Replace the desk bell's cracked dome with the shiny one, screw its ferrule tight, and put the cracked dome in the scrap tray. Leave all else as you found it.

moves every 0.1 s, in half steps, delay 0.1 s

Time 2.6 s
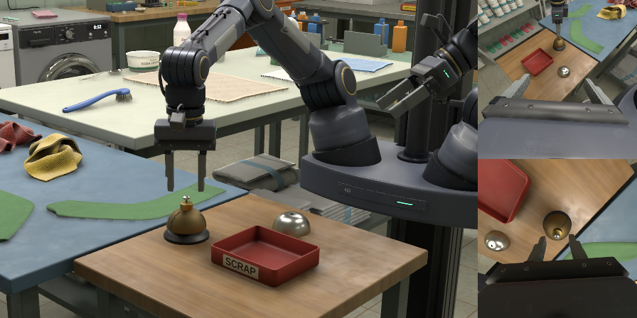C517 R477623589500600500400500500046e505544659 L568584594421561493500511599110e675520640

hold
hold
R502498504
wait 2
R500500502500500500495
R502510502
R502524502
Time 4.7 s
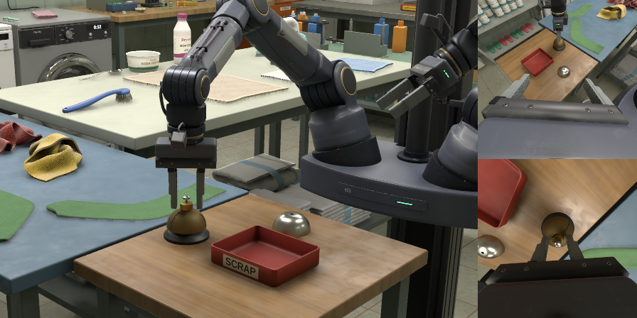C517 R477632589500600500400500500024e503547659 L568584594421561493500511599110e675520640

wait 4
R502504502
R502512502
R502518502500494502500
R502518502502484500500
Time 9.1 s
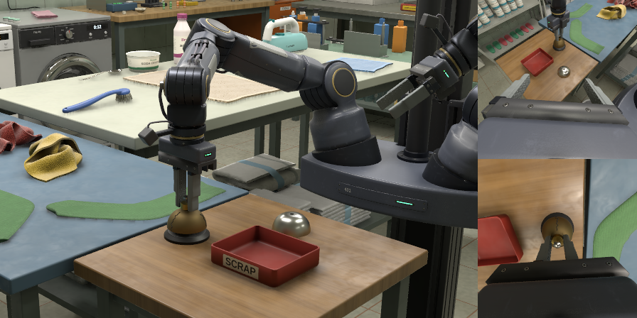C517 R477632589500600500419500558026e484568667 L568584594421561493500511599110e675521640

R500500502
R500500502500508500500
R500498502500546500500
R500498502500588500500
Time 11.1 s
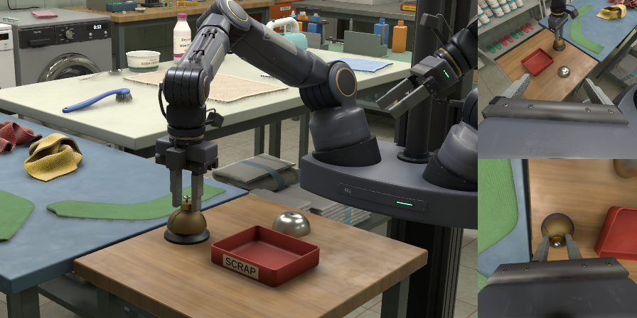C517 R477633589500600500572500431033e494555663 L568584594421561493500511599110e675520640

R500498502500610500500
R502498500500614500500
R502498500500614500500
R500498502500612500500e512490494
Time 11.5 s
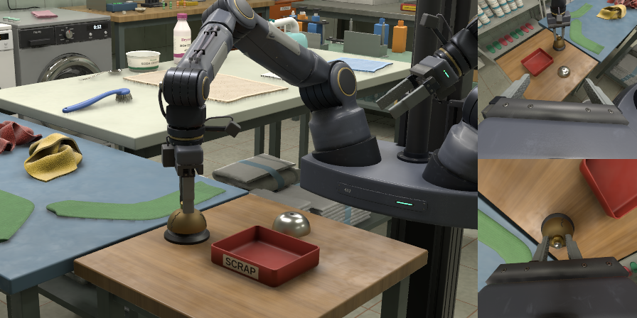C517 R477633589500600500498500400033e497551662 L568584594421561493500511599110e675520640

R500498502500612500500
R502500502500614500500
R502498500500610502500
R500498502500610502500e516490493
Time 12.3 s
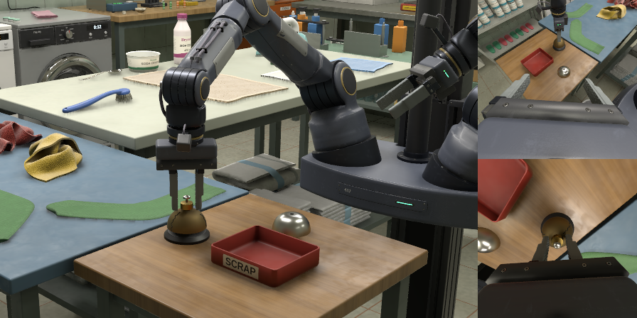C517 R477632589500600500400500498033e503547658 L568584594421561493500511599110e675520640

hold
R500498502500500502479
hold
hold
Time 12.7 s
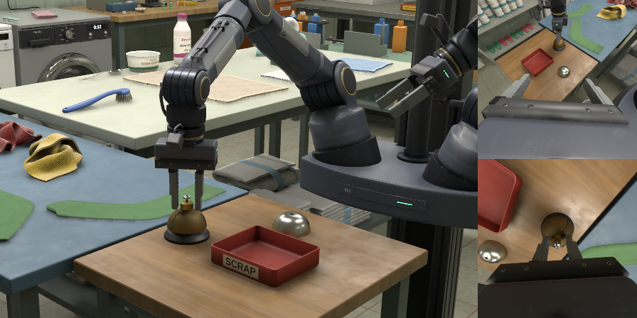C517 R477632589500600500400500509033e504547658 L568584594421561493500511599110e675520640

hold
hold
hold
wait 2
R502500502500454498500
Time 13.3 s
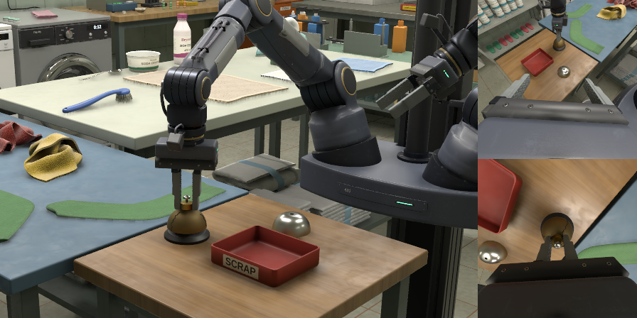C517 R477632589500600500400500509023e504547658 L568584594421561493500511599110e675520640

R502502502500408498500
R502504502500390500500e476516511
R502504502500390500500
R502504502500388498500
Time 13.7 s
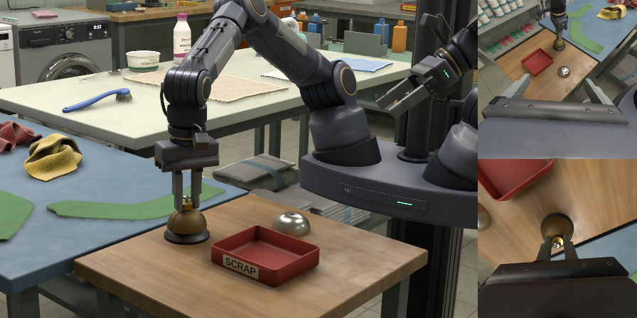C517 R477632589499600500420499440023e500549660 L568584594421561493500511599110e675520640

R502504502500386498500
R502504502500388498500
R502504502500388500500e478520507
R502504502500390500500
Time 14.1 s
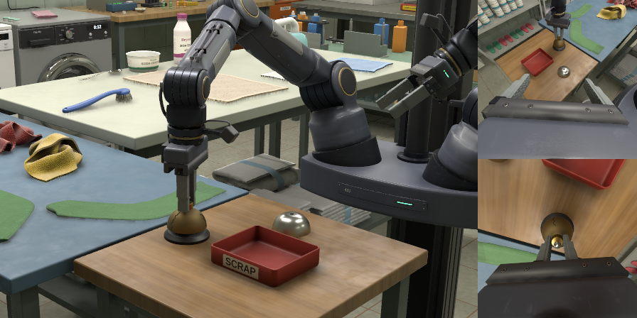C517 R477632589500600500491500400023e497551662 L568584594421561493500511599110e675520640

R502504502502390500500
R502504502502388500500
R502504502500388498500
R502504502500388498500e480522505
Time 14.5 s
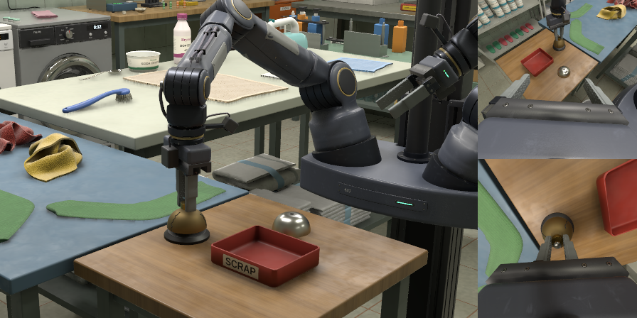C517 R477632589500600500566500425023e494554663 L568584594421561493500511599110e675520640

R502504502500390500500
R502504502500388500500
R502504502500386500500
R502504502500388500500e486522504
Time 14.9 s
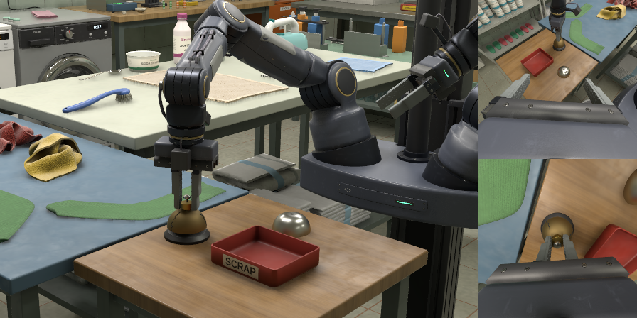C517 R477632589500600500599500487023e491557665 L568584594421561493500511599110e675520640

R502504502500388500500
R502504502500388500500
R502504502500388500500
R502504502500386500500e486522504
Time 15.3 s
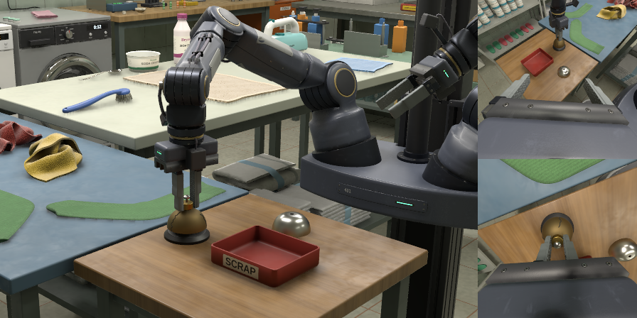C517 R477632589500600500571500571023e489561666 L568584594421561493500511599110e675520640

R502504502500386500500
R502504502500388500500
R502504502500388500500
R502504502500386500500e488522504
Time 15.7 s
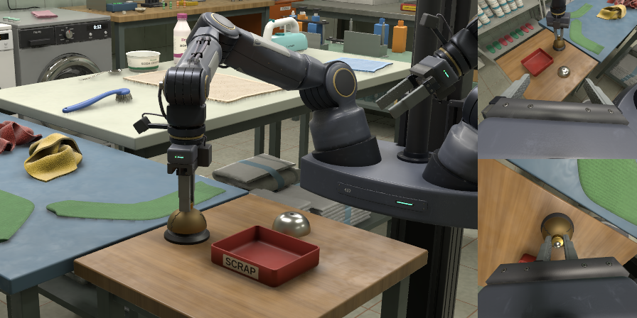C517 R477632589500600500496500600023e487564666 L568584594421561493500511599110e675520640

R502502502500386500500
R502500502500386500500
R502500502500394500510
R502500502500432500500
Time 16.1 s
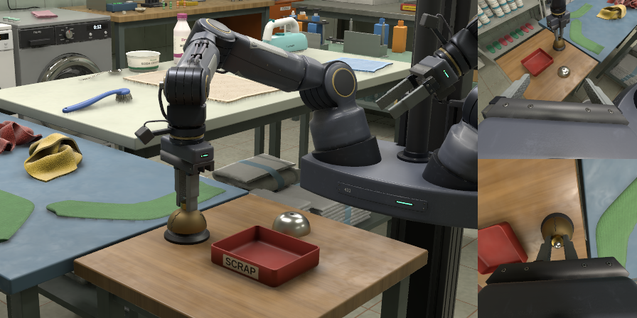C517 R477632589500600500425500566023e485567667 L568584594421561493500511599110e675520640

hold
hold
hold
R500498502
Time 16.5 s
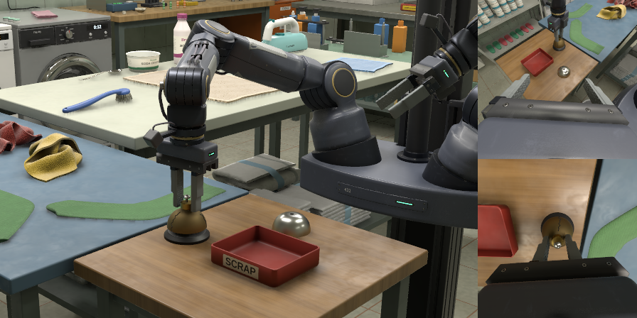C517 R477632589500600500418500557033e485567667 L568584594421561493500511599110e675520640

R500498502500508500500
R500498502500546500500e500502498
R500498500500588500500
R500498500500608500500
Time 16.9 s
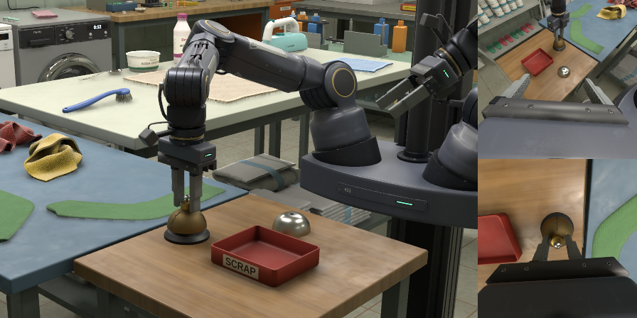C517 R477632589500600500441500581033e485567667 L568584594421561493500511599110e675520640

R502496500500610500500
R502498502500612500500e506488498
R502498502500614502500
R500498502500614502500
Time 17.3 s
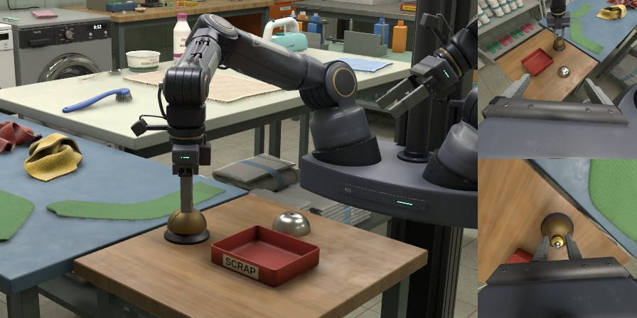C517 R477632589500600500519500598033e487563666 L568584594421561493500511599110e675520640

R502498502500614500500e508490496
R502500502500612500500
R500500502500614500500
R502496500500612500500
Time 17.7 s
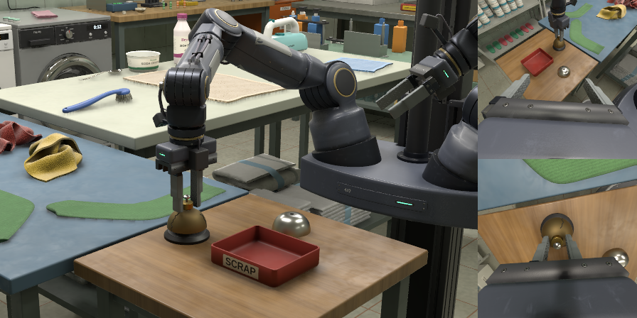C517 R477632589500600500580500561033e488561666 L568584594421561493500511599110e675520640

R502498502500612500500e510488496
R502498502500614500500
R500500502500612500500
R500498500500612500500
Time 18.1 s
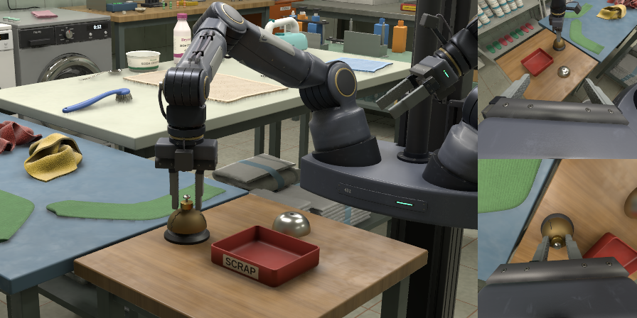C517 R477632589500600500596500472033e492557664 L568584594421561493500511599110e675520640

R502498500500612500500e510488494
R502498502500612500500
R500500502500612500500
R502498502500610500500
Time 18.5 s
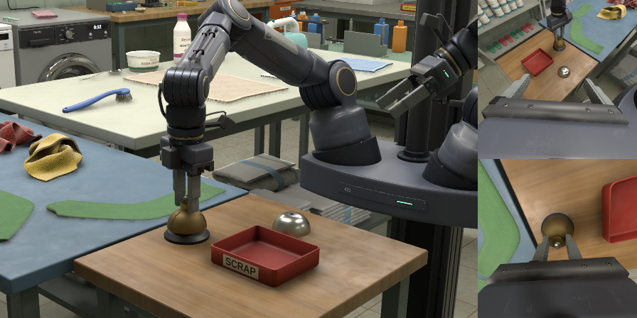C517 R477632589501600500545500411033e494554663 L568584594421561493500511599110e675520640

R502496502500614500500e514488494
R502498502500612502500
R500500502500612502500
R502498500500614500500
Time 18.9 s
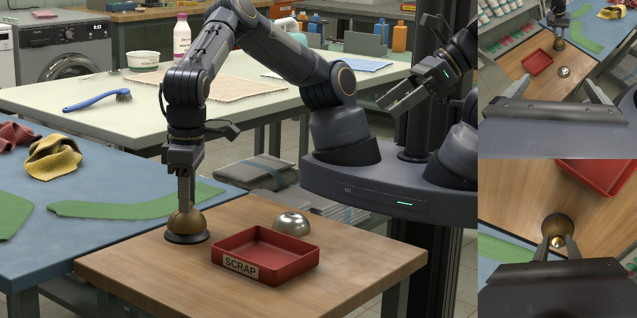C517 R477632589500600500464500407033e498550661 L568584594421561493500511599110e675520640

R500498502500612500500e512492492
R500498502498612500500
R500498502498612500500
R502498500500612500500
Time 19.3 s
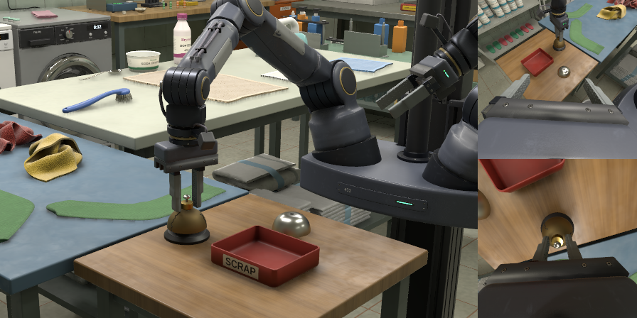C517 R477632589500600500411500454033e500549660 L568584594421561493500511599110e675520640

R500498500500604500500
R502498502500568500500
hold
hold
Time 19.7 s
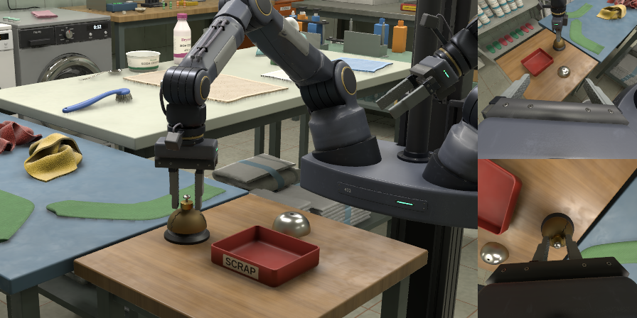C517 R477632589500600500401500513033e504546658 L568584594421561493500511599110e675520640

R500500502500500502479
hold
hold
hold
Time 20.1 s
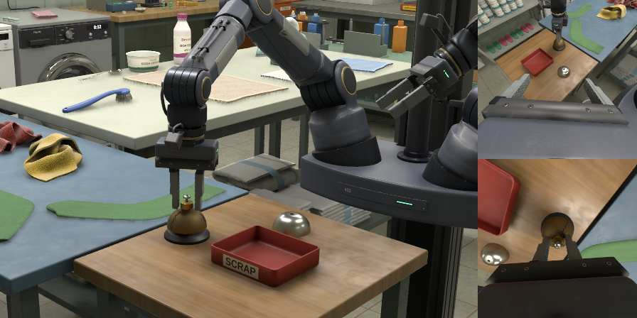C517 R477632589500600500401500513025e505546658 L568584594421561493500511599110e675520640

hold
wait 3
R500500500500454500500e484512505
R500500500500408500500
R500502502500388498500
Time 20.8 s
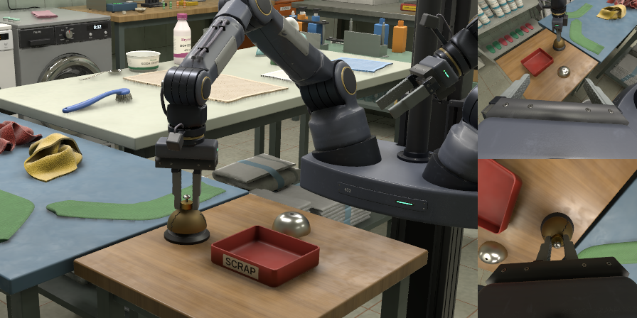C517 R477632589500600500400500490023e502548659 L568584594421561493500511599110e675520640

R502502502500388500500
R502504502500388500500
R502504502502388500500e478520507
R502504502502386500500
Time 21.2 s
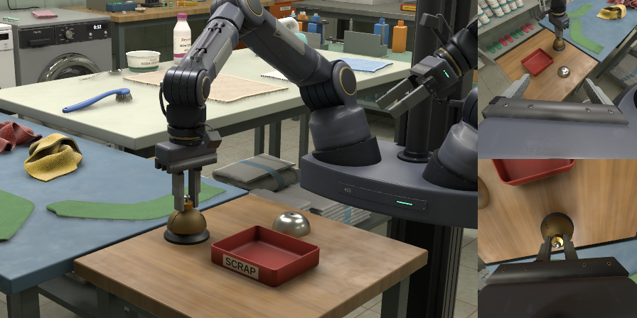C517 R477632589500600500439499421023e498550661 L568584594421561493500511599110e675520640

R502504502500386498500
R502504502500388498500
R502504502502386500500
R502504502500388500500e482520505
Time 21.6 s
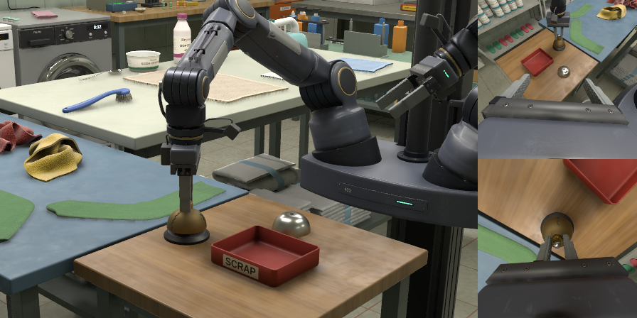C517 R477632589500600500517500402023e495553663 L568584594421561493500511599110e675520640

R502504502500386500500
R502504502502388500500
R502502502502386500500
R502504502500388500500e484522505
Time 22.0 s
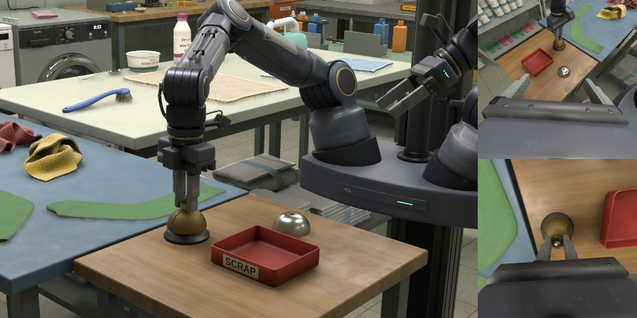C517 R477632589500600500584500446023e492556664 L568584594421561493500511599110e675520640

R502504502500386500500
R502502502500388500500
R502502502500388500500
R502502502500386500500e486520504
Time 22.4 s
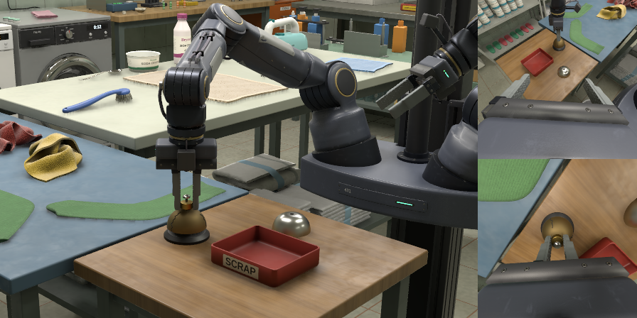C517 R477632589500600500597500526023e490559665 L568584594421561493500511599110e675520640

R502502504500388500500
R502502504500388500500
R502504504502388500500
R502504504500386500500e488522502
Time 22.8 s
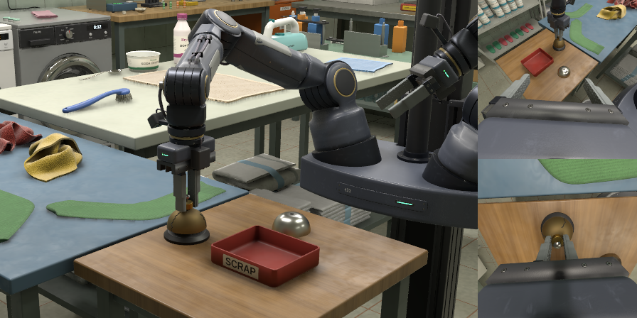C517 R477632589500600500546500589023e488562666 L568584594421561493500511599110e675520640

R502502502500388500500
R502502504500386500500
R502500504500388500500
R502500502500388500500e490518502
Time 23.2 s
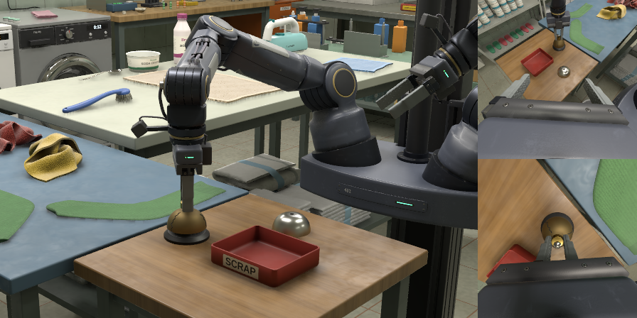C517 R477632589500600500465500594023e486565667 L568584594421561493500511599110e675520640

R500498502500396500510
R502498502500432500500
R502498502500474500500
hold
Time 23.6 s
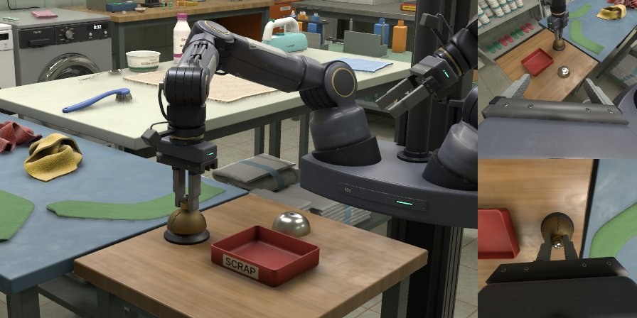C517 R477632589500600500418500558032e485567667 L568584594421561493500511599110e675520640

R500498502500508500500
R500498502500548500500
R500498502500588500500e504494498
R502498500500608500500
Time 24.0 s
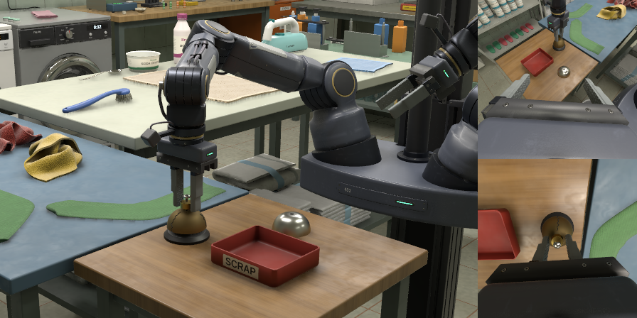C517 R477632589500600500433500574033e485566667 L568584594421561493500511599110e675520640

R502498500500614500500
R502498500500614502500e508486496
R500498502500610500500
R500498502500614500500
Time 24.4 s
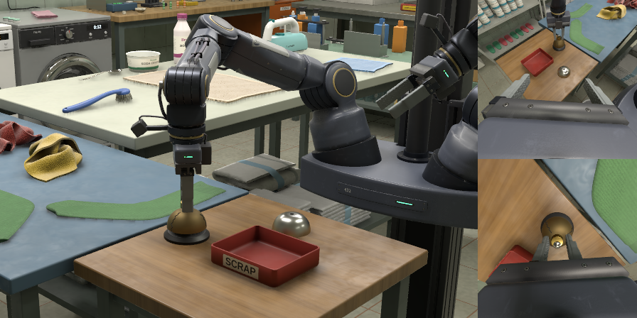C517 R477632589500600500498500600033e486564667 L568584594421561493500511599110e675520640

R502498502500612500500
R502498502500612500500e508490496
R500498502500612500500
R500498502500614500500
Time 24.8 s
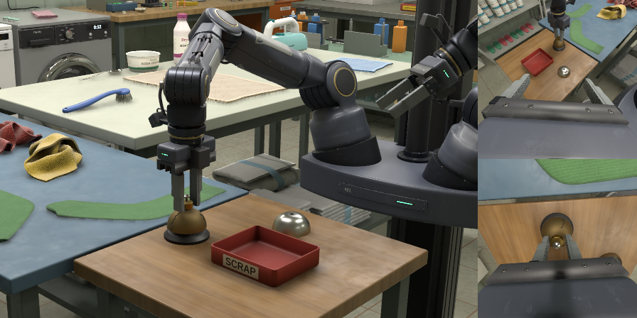C517 R477632589500600500580500561033e489560666 L568584594421561493500511599110e675520640

R502498500500612500500
R502500502500612500500e510488494
R502498502500614500500
R500498502500612500500
